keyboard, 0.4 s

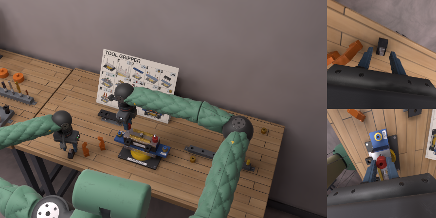R -160 1388 1172, 0 100 -1, 37 1 93, 25. L -443 1520 1135, 1 100 0, -99 1 17, 44. Base. Camera 1566, 0 74 68, 100 0 0

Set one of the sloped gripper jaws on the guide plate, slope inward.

R> f28 x25 L> f16
